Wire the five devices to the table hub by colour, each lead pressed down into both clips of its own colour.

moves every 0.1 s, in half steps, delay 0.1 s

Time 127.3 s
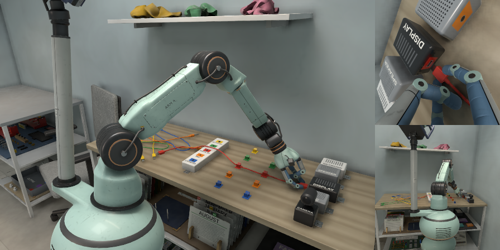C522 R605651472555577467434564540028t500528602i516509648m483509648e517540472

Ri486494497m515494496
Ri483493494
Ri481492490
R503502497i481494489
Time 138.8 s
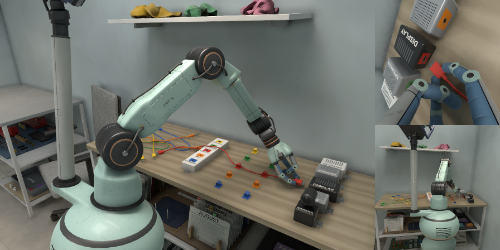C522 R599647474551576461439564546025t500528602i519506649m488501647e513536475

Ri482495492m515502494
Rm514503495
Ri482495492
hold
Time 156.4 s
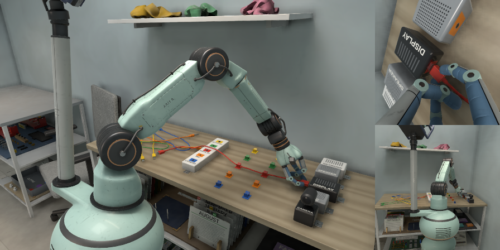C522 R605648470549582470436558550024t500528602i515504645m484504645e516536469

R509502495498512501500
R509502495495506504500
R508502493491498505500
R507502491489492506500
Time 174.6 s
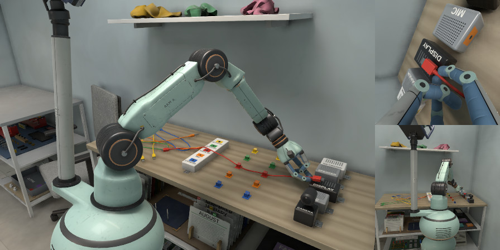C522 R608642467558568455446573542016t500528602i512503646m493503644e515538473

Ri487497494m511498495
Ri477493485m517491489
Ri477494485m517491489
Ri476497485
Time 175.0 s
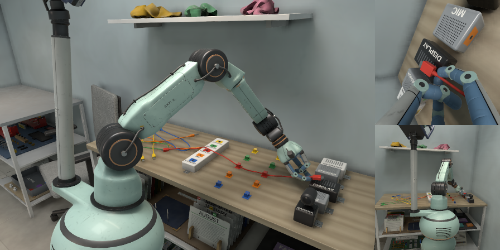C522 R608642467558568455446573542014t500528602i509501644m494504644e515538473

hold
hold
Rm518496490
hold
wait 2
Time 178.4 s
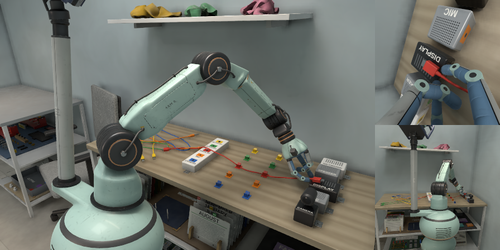C522 R609641467547574452447567552030t500528602i517507646m480509643e517540472

R495496504483494481500i499501501m504500503
R495496504483494483500m508498502
R498496505490496489500m508498501
Ri499501500
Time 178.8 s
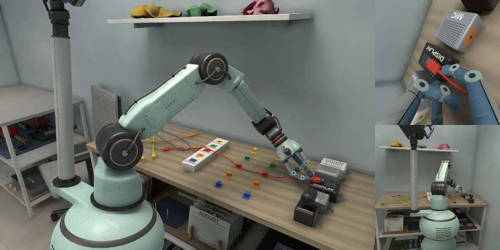C522 R608640468558561447455579542029t500528602i516508646m481510646e516541475

hold
hold
Ri506504500m494504500
hold
Rm495503500
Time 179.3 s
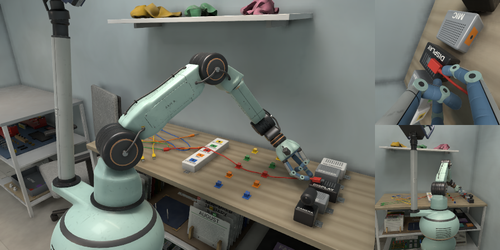C522 R608640468559560446456580541028t500528602i516509646m484509647e516541476

hold
hold
hold
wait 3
R509496488
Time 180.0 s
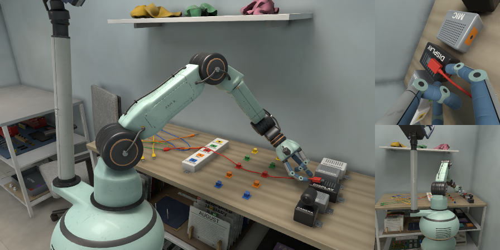C522 R608640468559560446456580541036t500528602i521512647m479512647e516541476

R516494479
R518496479
R516500486
R510500492
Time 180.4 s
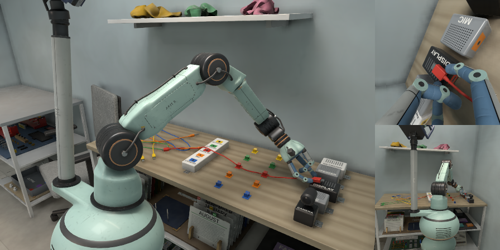C522 R611639464559560446456580541036t500528602i521512647m479512647e517541474

hold
hold
hold
R497502499
R497504499
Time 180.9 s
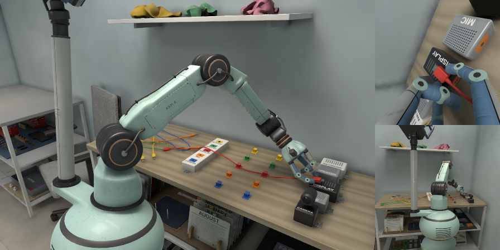C522 R612639464559560446456580541036t500528602i521512647m479512647e517542474

R499504498
R500504500
hold
hold
hold
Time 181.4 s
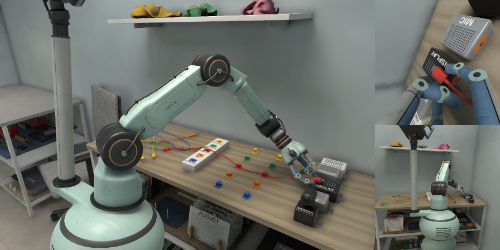C522 R612640464559560446456580541036t500528602i521512646m479512647e518542474

Ri500502501m500501500
hold
Ri500503501m500502500
Ri500504501
R502502499498500501500
Ri500505501m499502501
R500504500499500503500i500505500
hold
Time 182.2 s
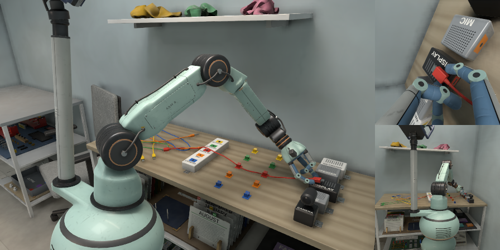C522 R612639464559560446455580540036t500528602i521512647m479513646e518542474

Ri500504499
hold
hold
Ri489492500m514493499
Rm513493499
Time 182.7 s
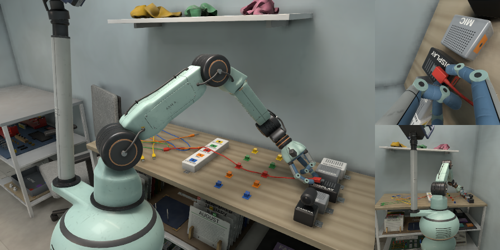C522 R612640464558560446454580540036t500528602i521513646m479512647e518542474

hold
Ri492498499m508497498
Rm508499498
hold
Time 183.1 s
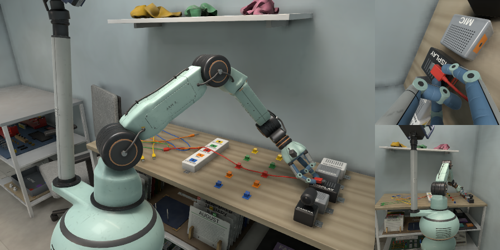C522 R612640464558561446454580540027t500528602i517507648m484507648e518543474

hold
hold
hold
R495492504504498505500
R486486509508496510500
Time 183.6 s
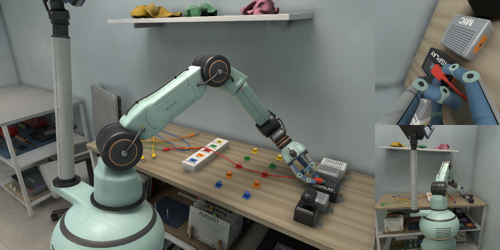C522 R612640464558561446454580540027t500528602i517508649m484507649e518543474

R472488518508494510500
R463498526508492512500
R462502530510492511500
R465508527510494511500
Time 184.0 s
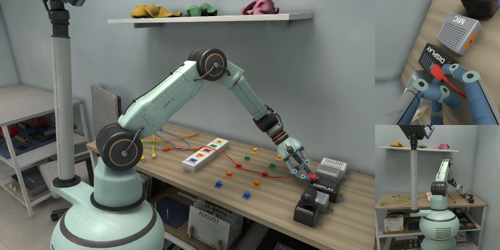C522 R606638468556568452447573542027t500528602i517508649m484507649e514537473

R477522519509494514500
R491532512508494512500
R498536507505496507500
R500534506
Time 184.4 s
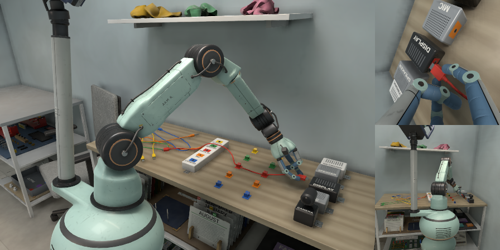C522 R601643472552575459439566544027t500528602i517508649m484507649e513535473

R499520504501500502500
R501506502
hold
hold
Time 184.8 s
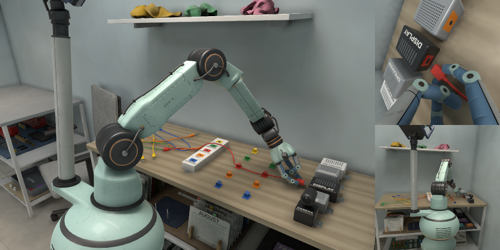C522 R601647473550577460437564544027t500528602i517508649m484507649e514538474

Ri492497498m508497498
Ri481491489m518492489
hold
Ri482494490m518495490
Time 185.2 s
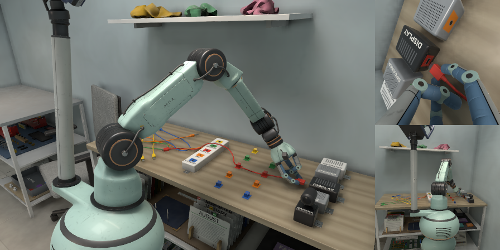C522 R601647473550577460437564544025t500528602i516504648m485503647e514538474

Ri482498492m517500492
Ri483499493m517501493
hold
hold
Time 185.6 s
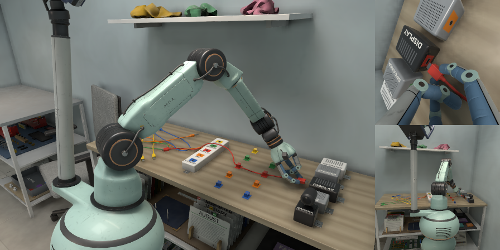C522 R601647473550577460437564544024t500528602i516503647m485502647e514538474

hold
R500502500501500504500
R500504500503502508500
R502504499503502509500
R501504497505500509500
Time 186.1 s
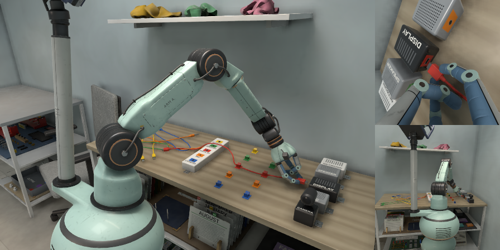C522 R601648473548578461436562545024t500528602i516503647m485502647e515538474

R503502497504500505500
R506500494
R508500493
R509500495
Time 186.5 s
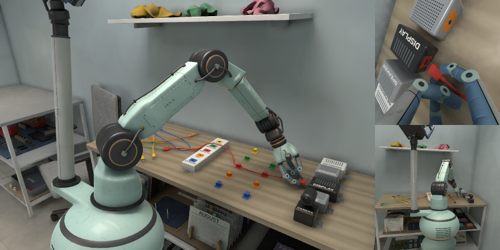C522 R602648472545581463434558547024t500528602i516503647m485502647e516538472

R509500495
R508500493
hold
hold
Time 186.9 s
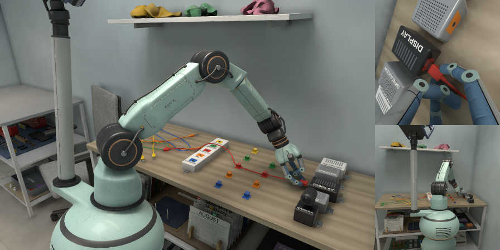C522 R604648471545581463433558547024t500528602i516504647m485503647e517539472

hold
hold
hold
hold
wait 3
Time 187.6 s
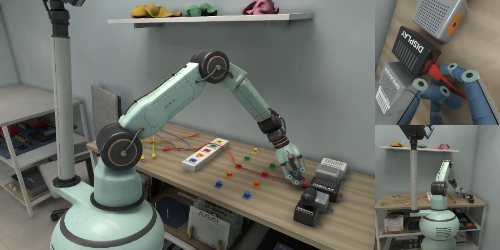C522 R604648471545581463433558547025t500528602i516504647m485504647e517539472

hold
hold
hold
hold
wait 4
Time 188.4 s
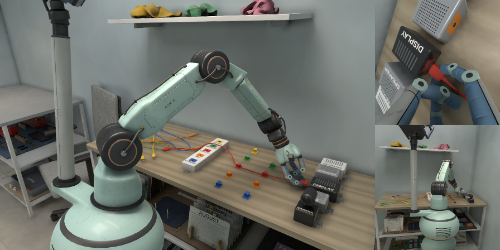C522 R604648471545581463433558547025t500528602i516504647m485504647e517539472

hold
hold
hold
hold
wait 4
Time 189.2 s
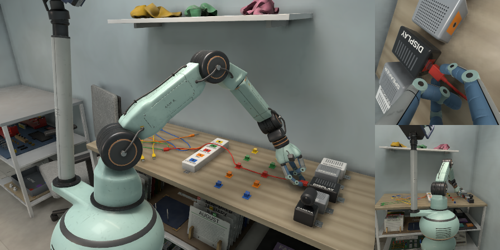C522 R604648471545581463433558547025t500528602i516504647m485504647e517539472

hold
hold
hold
hold
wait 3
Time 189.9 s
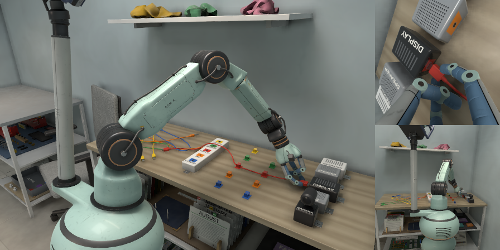C522 R604648471545581463433558547025t500528602i516504647m485504647e517539472

hold
hold
hold
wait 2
R503498497501496497500
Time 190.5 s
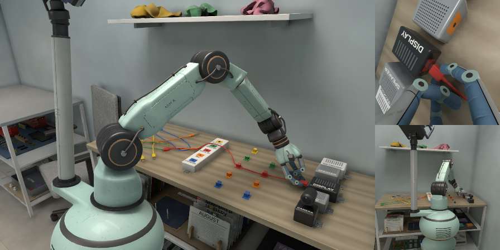C522 R604648471545581463433558547025t500528602i516504647m485504647e517539472

R502498495504492494500
R502498493504494494500
R502500495503500497500
R506500498500508500500
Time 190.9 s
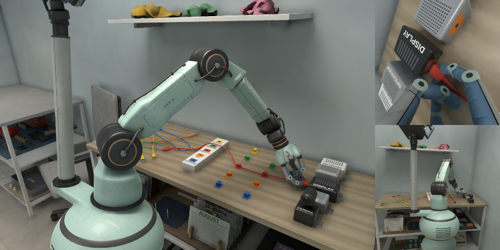C522 R604648471548581466434559546025t500528602i516504647m485505647e516537471

R508500499494514502500
R508502499487510507500
R508502497486504507500
R506500494494498502500
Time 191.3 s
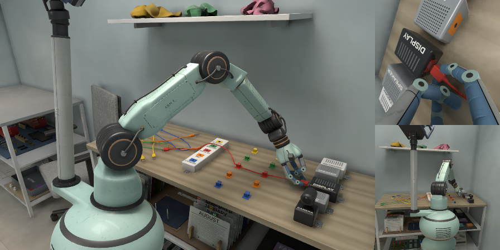C522 R605648471544580460435559548025t500528602i516504647m485507647e517540472

R506500492504494494500
R504500492504494494500
R504500492
hold
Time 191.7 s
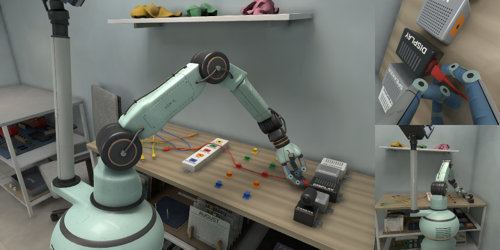C522 R605648471546580461435560546026t500528602i517506648m485508647e517539472

hold
R503502497500500500500
R500504500503500501500
R498504501503500503500
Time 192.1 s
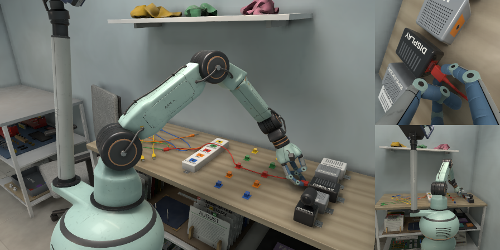C522 R605648471546580461434560546026t500528602i517506648m485508647e517539472

R498502501
R498502501
hold
hold
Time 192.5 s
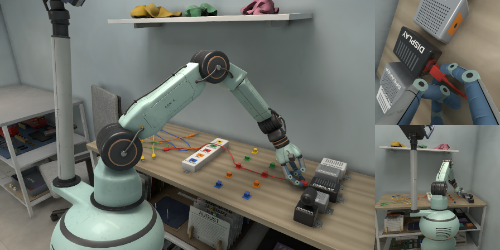C522 R604648471545581462434559546025t500528602i516504647m485506647e517539472

hold
R498500501
R495498504
hold
R498498501
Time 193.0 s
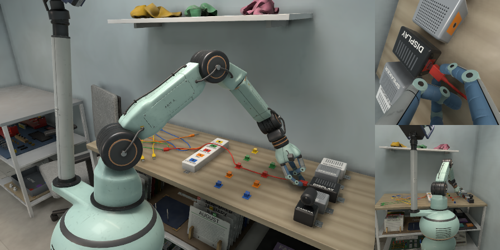C522 R603648471545581462434559546025t500528602i516504647m485506647e516539472

R499498498501500502500
hold
R504500499
R506500498
